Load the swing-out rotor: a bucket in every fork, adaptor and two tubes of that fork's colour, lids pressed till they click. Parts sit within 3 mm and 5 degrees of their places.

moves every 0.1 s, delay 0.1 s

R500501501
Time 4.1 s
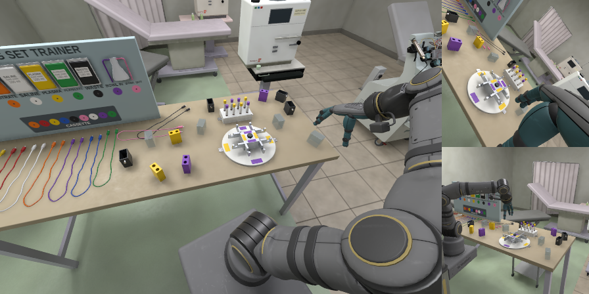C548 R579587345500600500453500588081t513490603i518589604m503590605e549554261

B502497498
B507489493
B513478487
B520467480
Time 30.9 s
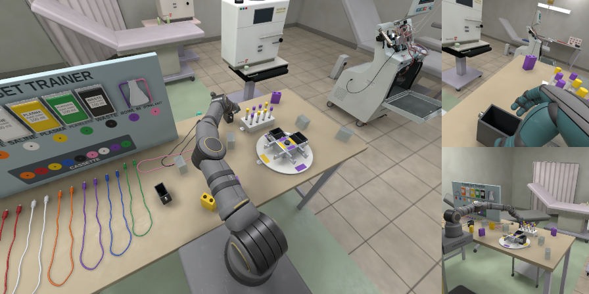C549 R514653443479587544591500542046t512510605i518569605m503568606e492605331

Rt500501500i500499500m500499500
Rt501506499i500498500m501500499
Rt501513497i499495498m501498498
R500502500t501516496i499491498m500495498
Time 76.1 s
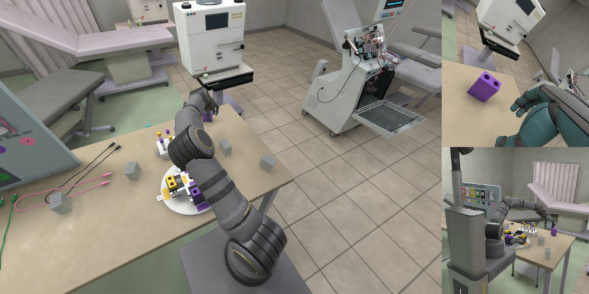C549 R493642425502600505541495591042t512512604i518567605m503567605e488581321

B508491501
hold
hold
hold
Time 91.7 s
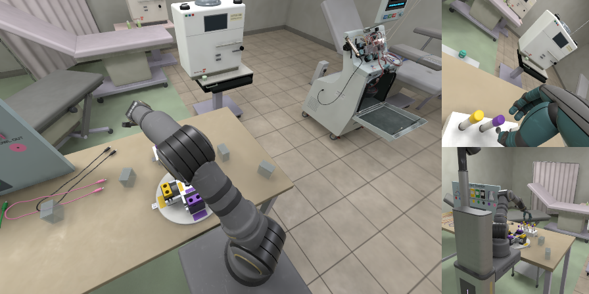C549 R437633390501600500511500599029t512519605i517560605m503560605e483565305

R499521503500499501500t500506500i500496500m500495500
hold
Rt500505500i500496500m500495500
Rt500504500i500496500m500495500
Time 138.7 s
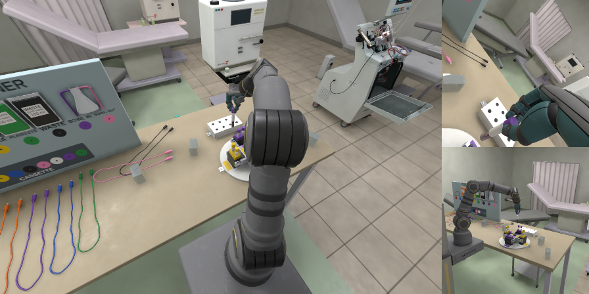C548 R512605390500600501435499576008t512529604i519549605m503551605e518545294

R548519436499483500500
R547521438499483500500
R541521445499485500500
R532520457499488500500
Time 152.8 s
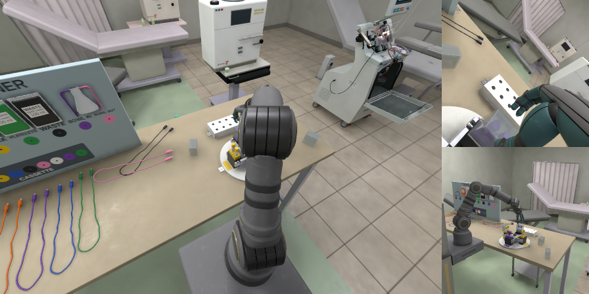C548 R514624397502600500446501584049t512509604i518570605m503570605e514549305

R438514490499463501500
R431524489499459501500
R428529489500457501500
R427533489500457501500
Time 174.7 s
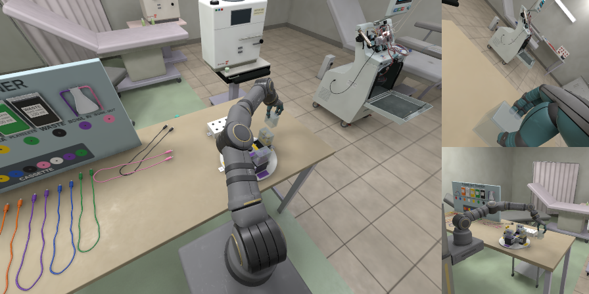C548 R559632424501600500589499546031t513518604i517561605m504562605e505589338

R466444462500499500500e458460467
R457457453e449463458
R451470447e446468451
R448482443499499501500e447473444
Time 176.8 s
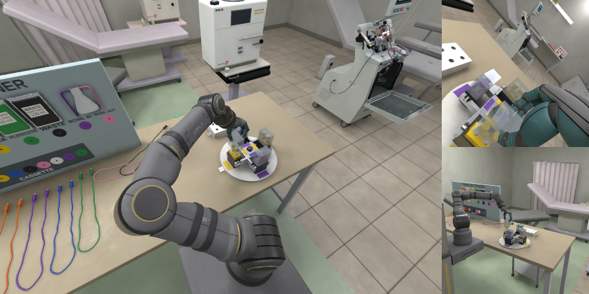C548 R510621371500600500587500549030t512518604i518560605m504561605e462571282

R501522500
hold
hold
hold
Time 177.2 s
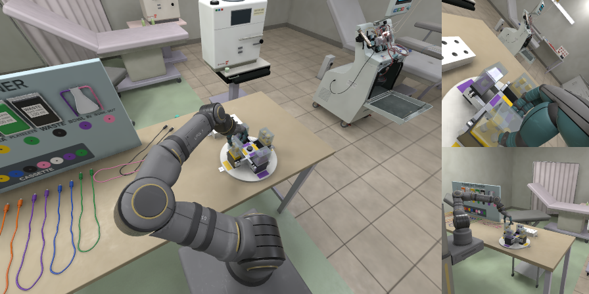C548 R510626371500600500587500549030t511518604i518560605m504561605e461572282

hold
R500505501499503501500
R500508501499505501500
R500512501
R500513501
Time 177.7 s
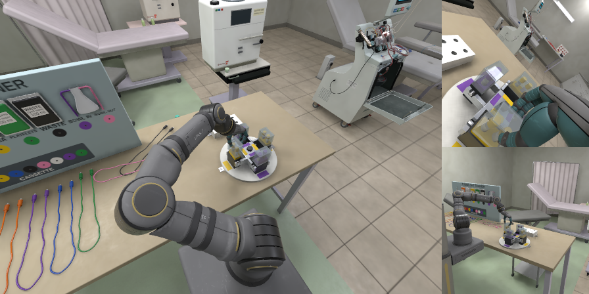C548 R510627371499600500589501546030t511518604i518560605m504561605e461573284

R500513500t505530490
R501512500
R500511500
R500511500
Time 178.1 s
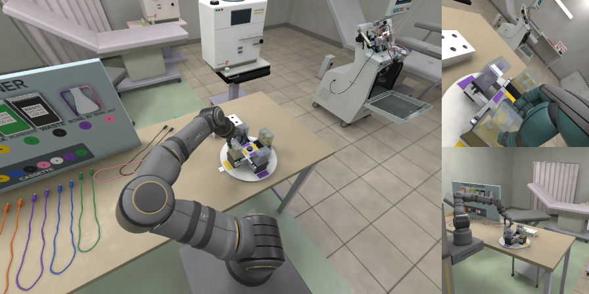C548 R510630371499600500589501545030t512518605i518560605m504561605e461574284

R500512501
R500514500
R500514501
R500514500
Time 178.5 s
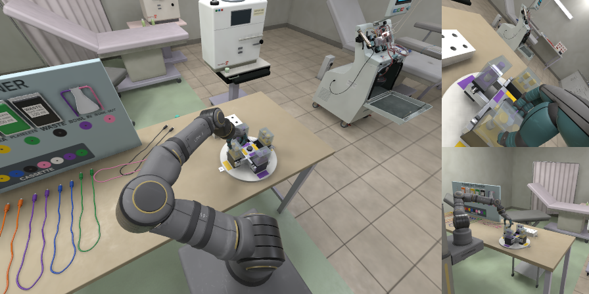C550 R514637367499600500589501546030t512518605i518560605m504560605e465580281

hold
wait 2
R499508501
R499502500t502524493i499486496m500493498
R500501501t501508498i500495499m500497499
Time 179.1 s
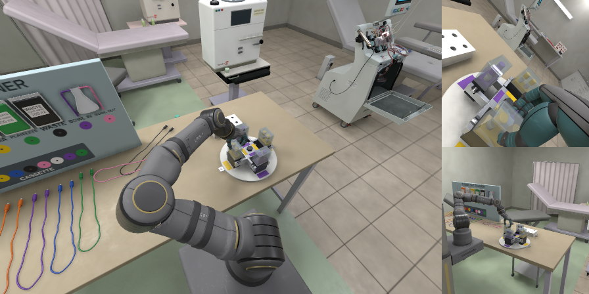C550 R514637368499600500589501546030t512517605i518559605m504560604e465580281

R500500500t500499500i500501500m500501500
Rt500499500i500501500m500501500
Rt500499500i500502500m500502500
Rt500499500i500502500m500502500
Rt500494500i500506500m500506500
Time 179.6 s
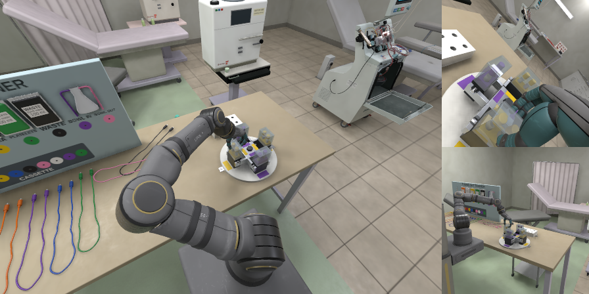C548 R510631371499600500589501545035t512514605i518562605m504562605e461574284

Rt501492499i500509500m500509500
R500501501t501494500i500507500m500507501
hold
hold
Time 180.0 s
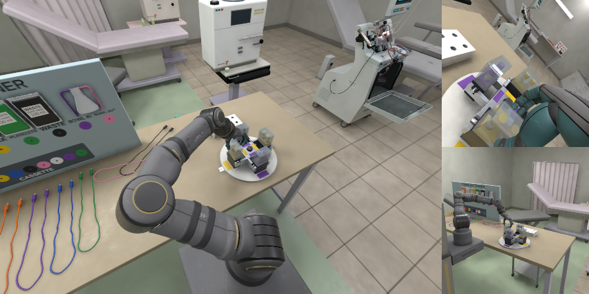C548 R510631371499600499589501545050t513508604i518570605m503571605e461574284

R500490500
R500477500t500498500i500503500m500502500
R501458498t500493500i500509500m500508500
R502445496500500499500t500491500i500510500m500509500
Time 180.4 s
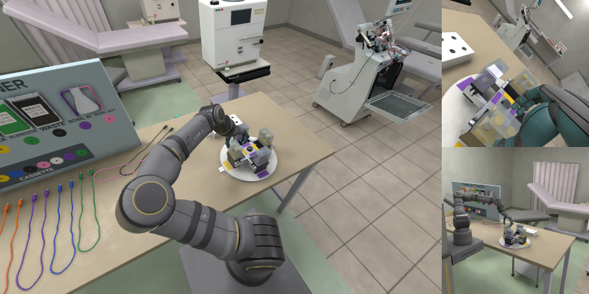C548 R510626371499600500589501545053t513507605i518571605m503572605e461573284

R503445494e506491492
R502453494
R502470496
Rm500501500
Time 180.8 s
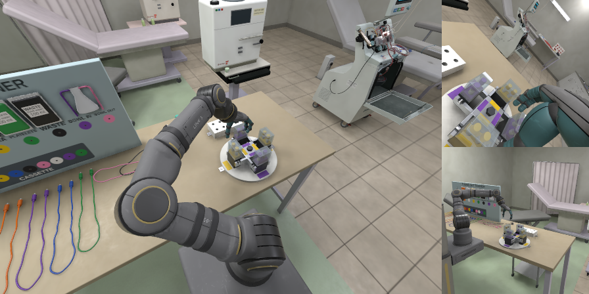C548 R511609369500600500589500545069t513498605i518580605m503580605e463570281

hold
hold
hold
hold
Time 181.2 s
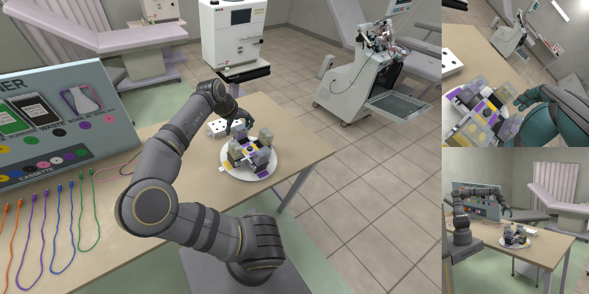C548 R511607369500600499589500545070t513498604i518580605m503580606e464569281

hold
hold
hold
hold
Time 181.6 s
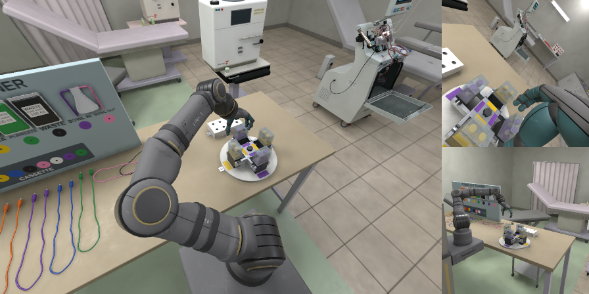C548 R511607369500600499589500545070t513498604i518580605m503580606e464569281

hold
hold
hold
hold
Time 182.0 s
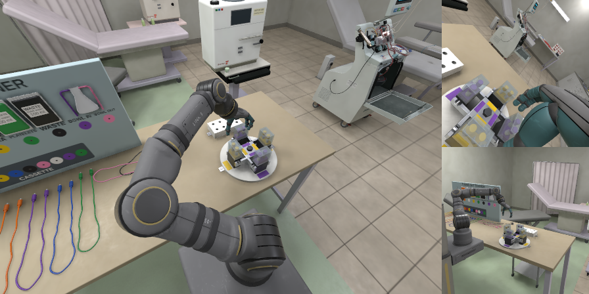C548 R511607369500600499589500545070t513498604i518580605m503580606e464569281

done
